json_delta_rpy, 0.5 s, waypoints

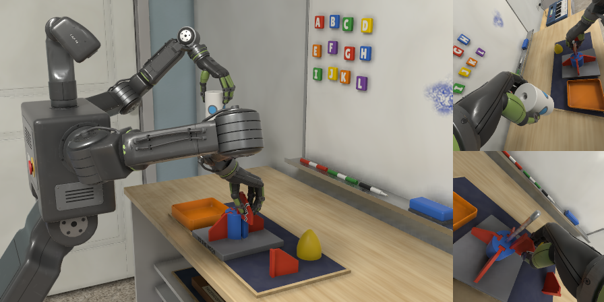R 459 -118 125, 6 1 -100, 99 11 7, 3, tips 16 37 124, 21 55 125, 4 54 125, -13 52 122, -28 51 109. L 538 245 369, 0 0 -100, -58 82 0, 59, tips 15 -11 125, 21 -85 126, 4 -83 125, -13 -79 121, -28 -81 109. Base. Camera -184 -1321 643, 42 87 -25, 90 -44 -1

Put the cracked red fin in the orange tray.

{"right": {"position": {"x": 8.4, "y": 11.1, "z": 133.2}, "rotation": {"roll": -0.4, "pitch": 0.2, "yaw": -0.9}, "grip": 0.00, "thumb": {"thumb_x": 0.8, "thumb_y": 12.9, "thumb_z": -4.7}, "index": {"index_x": -0.9, "index_y": -7.6, "index_z": -3.0}, "middle": {"middle_x": 0.7, "middle_y": -2.7, "middle_z": -1.4}, "ring": {"ring_x": 0.9, "ring_y": -2.4, "ring_z": -0.9}, "little": {"little_x": 0.1, "little_y": 0.4, "little_z": 0.0}}, "left": {"position": {"x": -0.5, "y": -0.9, "z": 0.7}, "grip": 0.46, "thumb": {"thumb_x": 0.3, "thumb_y": -13.6, "thumb_z": -1.2}, "index": {"index_x": -0.5, "index_y": 8.3, "index_z": -0.2}, "middle": {"middle_x": 0.3, "middle_y": 5.9, "middle_z": -0.9}, "ring": {"ring_x": 0.0, "ring_y": 0.2, "ring_z": 0.0}, "little": {"little_x": 0.1, "little_y": 0.2, "little_z": 0.0}}, "base": {"forward": 0.0, "left": -0.1, "turn_left": 0.0}}
